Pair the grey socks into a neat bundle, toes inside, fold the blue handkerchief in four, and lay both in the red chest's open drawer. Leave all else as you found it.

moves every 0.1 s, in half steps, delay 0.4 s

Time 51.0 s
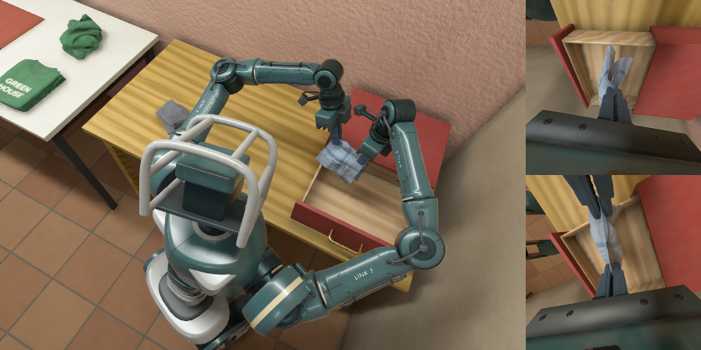C560 R585688374494600504563501578003e592657300 L568688387531592474563501577003e486664429

R605522483501484497500 L599524472501484497500
R602530486501486497500 L597532476501484497500
R593550494 L589552487
R579568502 L579570502
R558584518499498498500 L559586520
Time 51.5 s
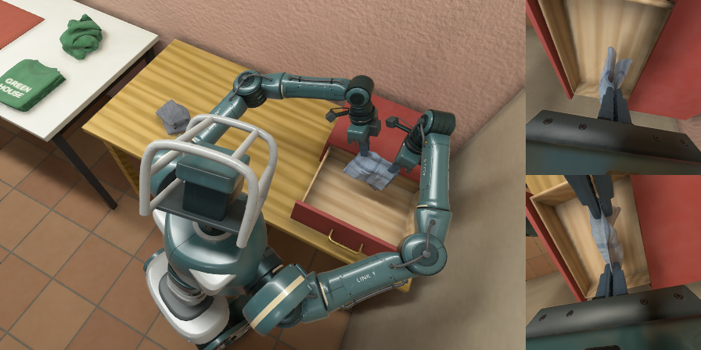C560 R609693369493600504552500586003e594662299 L591692380534592479552501585003e504664415

R537592530 L537596530
R510594510 L510596510500498500500
R488590475 L488592479e489540538
R472582442 L473582447e483528544
R462572427 L463572429e484522537
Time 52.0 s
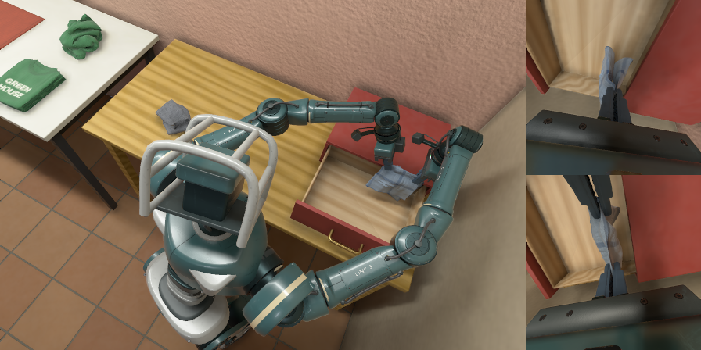C560 R631707368493600503546500589003e594670306 L612706378536592481546500589003e519672397

R458566425 L460566424e489520525
R460564424501500502510 L464564426500500500503e494514510
R467554436499500503504e506518424 L469552437e500512500
R474540448499500503514 L474540450501500502515
R477516463 L479518462
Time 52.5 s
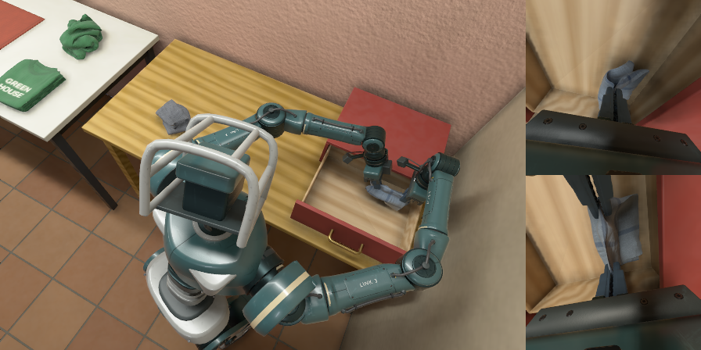C560 R629730361495600503546500589003e601680291 L609729371536591481546500589003e517682404

R480506463500500500517 L481508465500500500510
R481486462 L483484461
R481468462500500500491 L481466462500500500491
R488454479 L489454476
R498456497498500501489 L498456497500500500487
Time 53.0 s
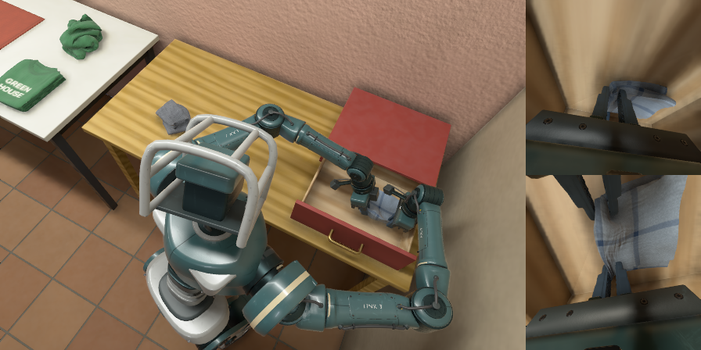C560 R620742346494600503546500589014e602684272 L601741356536591482546500589018e516685405

R504488507 L504488507
R504524507 L504524507
R502550503 L502550503
R501552502 L501552502e501522502
R500534500 L498534501e503510498
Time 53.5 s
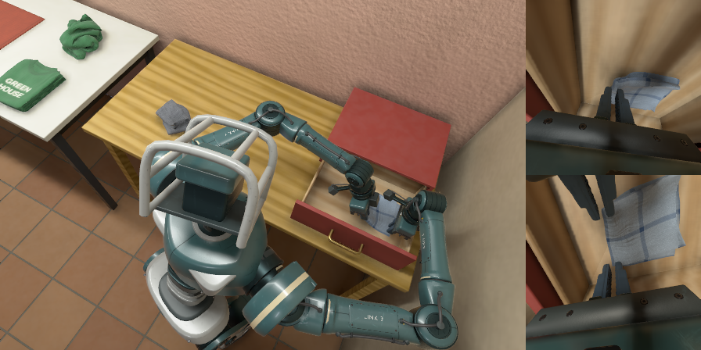C560 R617734339494600503546500589007e601682265 L598734349536591482546499589007e516680404

R500512500 L500512500
hold
hold
hold
R501474502500500500510 L501476502501502502503
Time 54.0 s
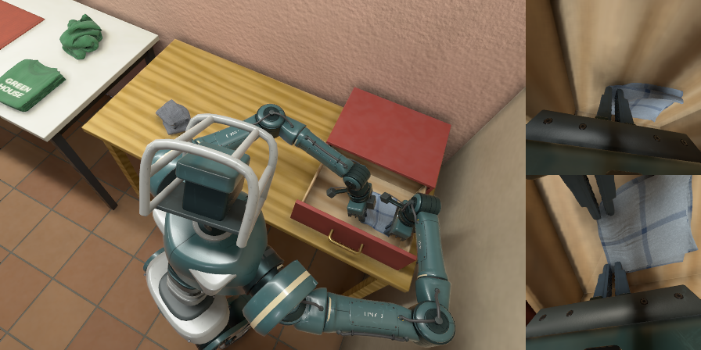C560 R618743340494600503546500589007e602685266 L598742350536591482546500589007e517684404

R502448503500500500525 L503448505502504503507
R502422508 L500422512502504503500
R506410510500500500528 L492410518502504503505
R508408514e497458520 L486410528502504503500e485452511
R509414516500500500525 L482418533502506503505e483456514
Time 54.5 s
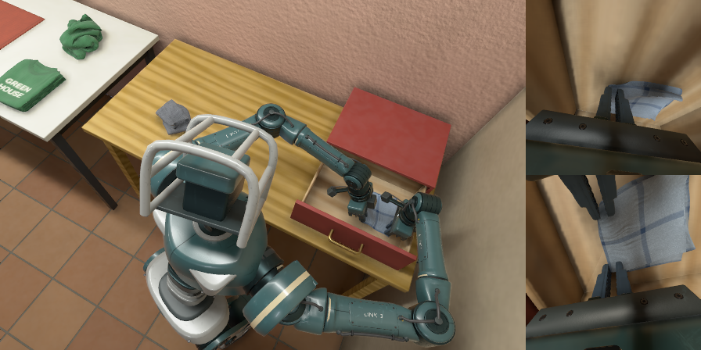C560 R618739341494600503546500589015e602685266 L599739350535592482546500589013e517684404

R510418517 L474426540503506505500e477460520
R508424518500500500515 L464434546505506504507
R508432514 L443442554505506504500
R505446509500500500503 L424456561503506505507
R503460505 L405474564504508507500e426484569
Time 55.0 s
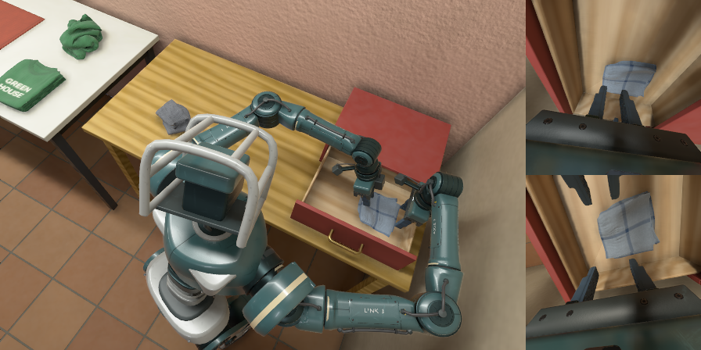C560 R620717344494600503546500589060e601676271 L596718357532593483550499587024e514673406

R502470503500500500503 L392490565506508506506e415486570
R501476502 L386498566506506506500
R501480502500500500503 L386502566504506507507
R500482500 L386504566505506509500
R500484500 L385506564505508509506e397510549
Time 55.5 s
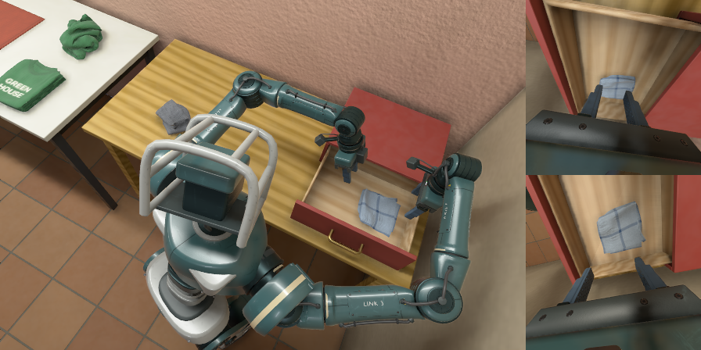C560 R621703347494600503546500589074e600669277 L580706370527595484554498584038e501666418

R500490500 L382510563504508507500e390510541
L382514563504506507507
R500500500 L383516561505506509500
L383516561505506509506
L383516561506508506500
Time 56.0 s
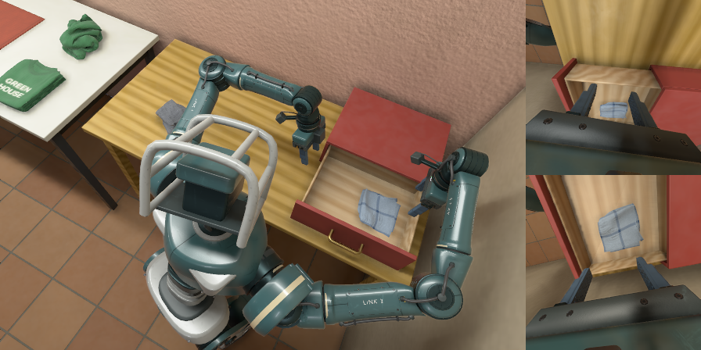C560 R621698347494600503546500589080e599667279 L550706388521597487559498581057e475668434

L381518562506508506507e374530495
L382518559504506507500e376528482
L382516559504506507507
L383516561505506509500
L383516561505508509506
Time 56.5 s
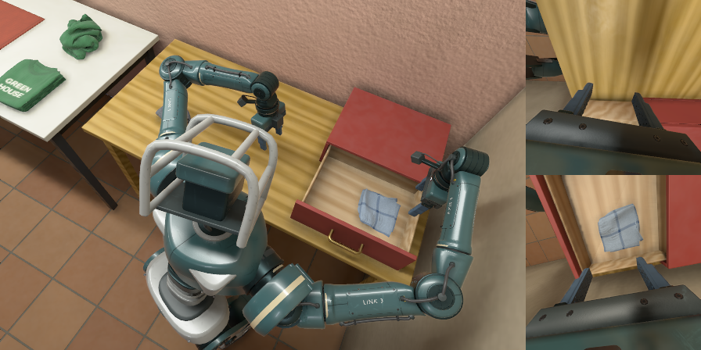C560 R621697347494600503546500589080e599666279 L517710405515598490565497576075e445674440

L381518562506508506500
L381518562506506506507
L381516562506506506500
L383516561505506509507
L381516562505506509500
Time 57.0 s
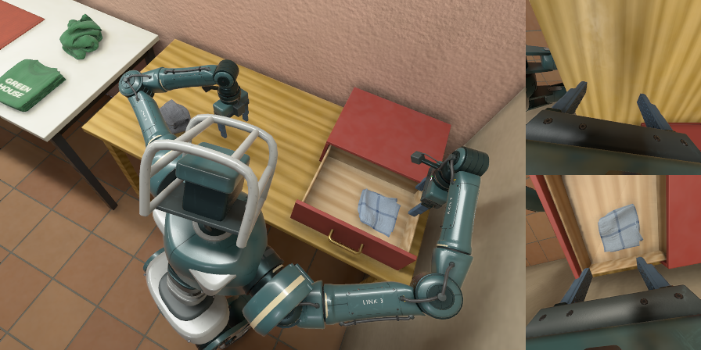C560 R621697347494600503546500589080e599667279 L490713419509599493568499573091e414683432

L381516562506506506505
L382520563506506506500e446492427
Re500496500 L384528563506506506500e452466426
L393536559506504506500e462450432
L407542554e473462447
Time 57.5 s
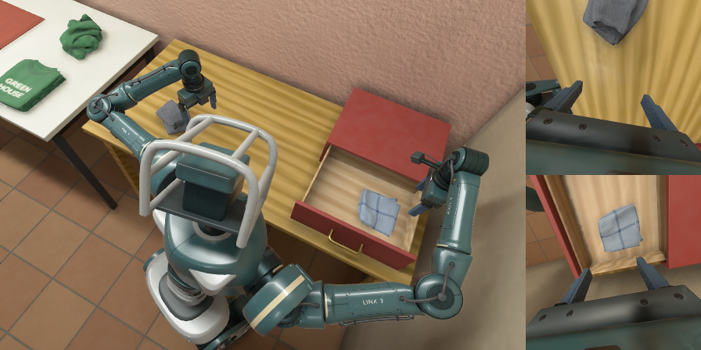C560 R621697347494600503546500589080e599667279 L457717437503600497573500568109e391692415

L427538545e488474470
L446534535e493490483
L470520519
hold
hold
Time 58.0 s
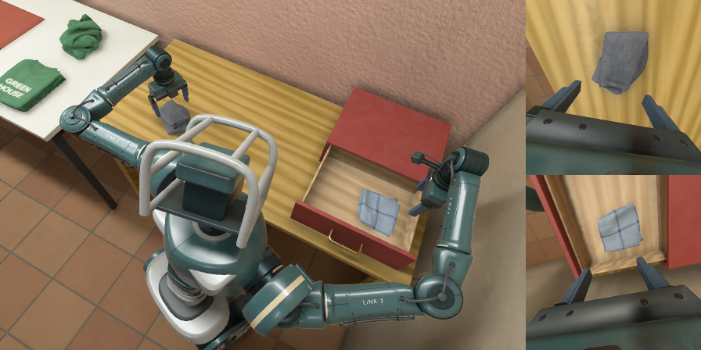C560 R621697347494600503546500589080e599666279 L432725450500600499576501565110e380685397

L500500500
L501504502
L507520508
L512540514
L514558517
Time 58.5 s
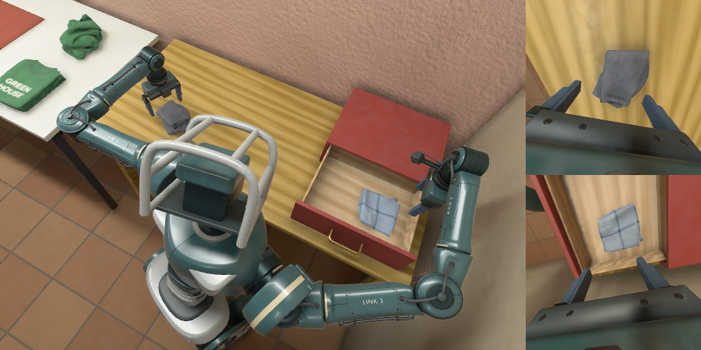C560 R621697347494600503546500589080e599666279 L425730455500600499576501565110e379684395

L514568517
L510566510
L505554504501498502500
L500530500
L500510500
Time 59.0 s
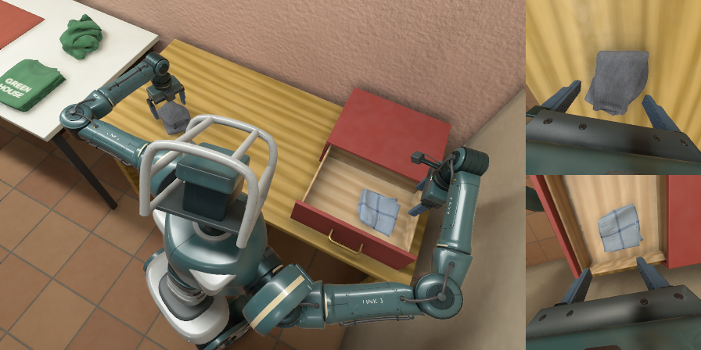C560 R621697347494600503546500589080e599666279 L427739457500600499576501565110e380684397

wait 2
L500500500
L499502498
L499504498
L500504500
L500504500
L500504500
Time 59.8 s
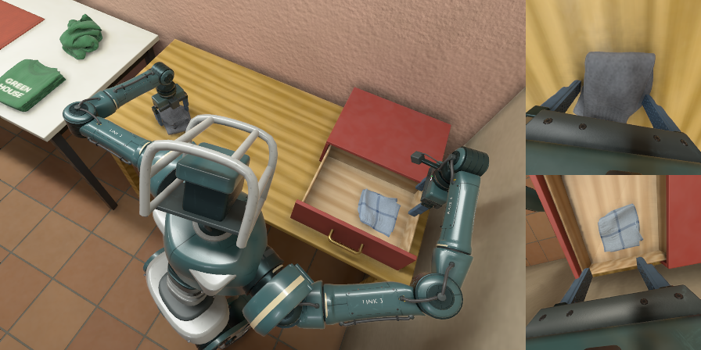C560 R621697347494600503546500589080e599666279 L428748458499600500575501566110e381684399

L500504500
L500504500
L500504500
L500504500
hold
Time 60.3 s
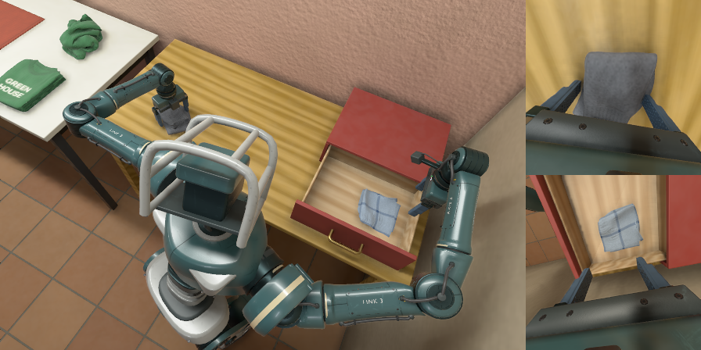C560 R621697347494600503546500589080e599666279 L428749458499600500575501566110e381684399

hold
L500504500500500500488
hold
L498502501498500501481
L499502498
L499504498498500501490
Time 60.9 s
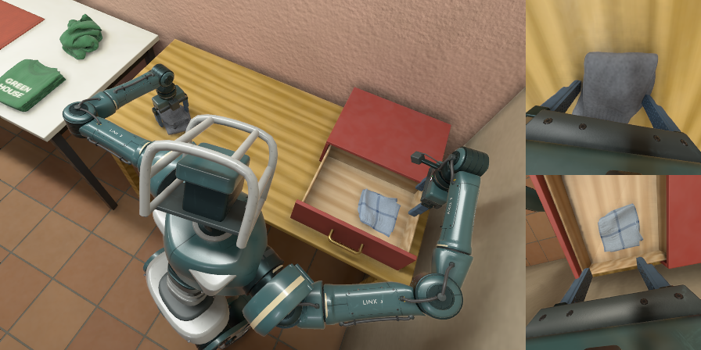C560 R621697347494600503546500589080e599666279 L428750458500600500575500566110e381684399

L497504499498500501490
L497504499498500501490
L499504498498500501490
L499504498498500501490
L497504499498500501490
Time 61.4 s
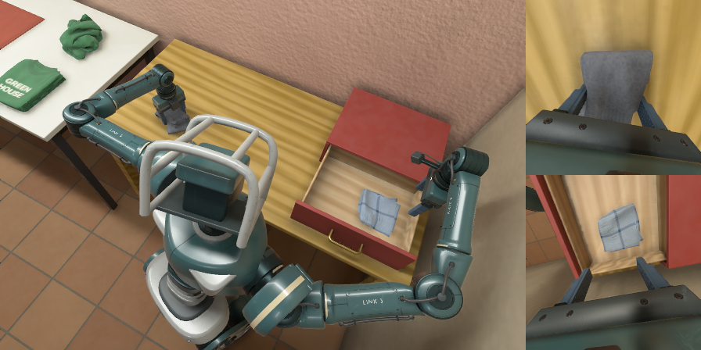C560 R621697347494600503546500589080e599666279 L428750458500600500575500566076e381684399

L497504499498500501490
L499504498498500501490
L499504498499500503490
L497504499499500503490
L497504499498500501490
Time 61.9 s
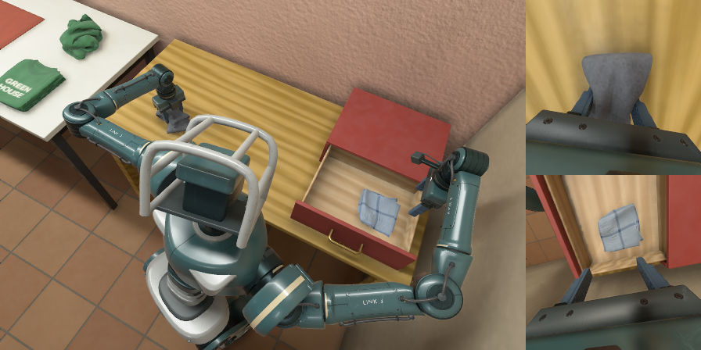C560 R621697347494600503546500589080e599666279 L428750458500600500575500566052e381684399

L498504501498500501490
L500504500500500500494
hold
hold
L497504499498500501500
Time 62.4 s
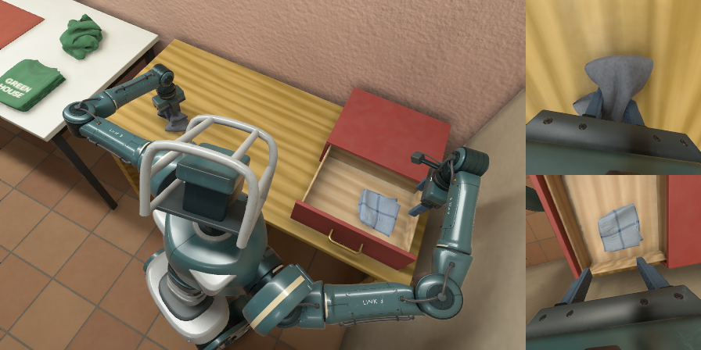C560 R621697347494600503546500589080e599666279 L428750458500600500575500566027e381684399

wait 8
L501484497
L506460494
L517438490500500500497
L528426484500500500496
L530430481
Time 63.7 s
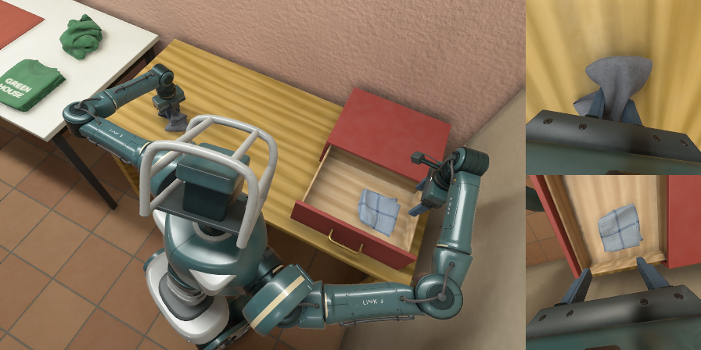C560 R621697347494600503546500589080e599666279 L428750458500600500576500566025e381684399

L522452486498500501503
L510480494
L503496501499500498497
hold
hold
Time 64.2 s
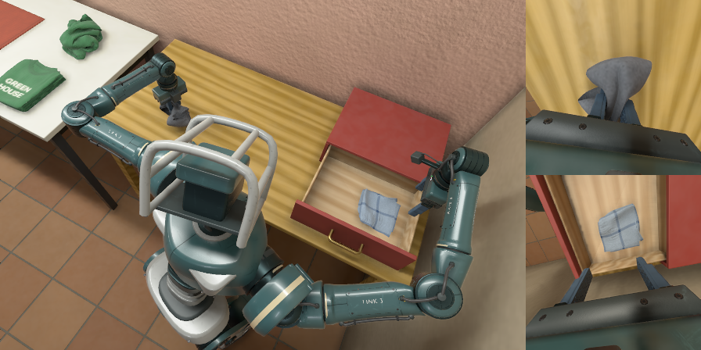C560 R621697347494600503546500589080e599666279 L433735455499600500575500566021e381683399

L500500500
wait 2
L500500500500500500503
L502500499500500500497
L517494490500504500496
L540488478500510500496
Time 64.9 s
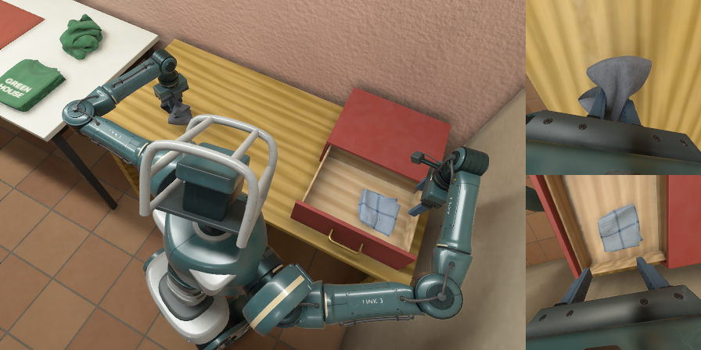C560 R621697347494600503546500589080e599666279 L434732455500600500575500566022e382683400

L566480463500516500500
L586474452500520500500
L600472445500522500500
L607472441498526501500
L610474439498528501500
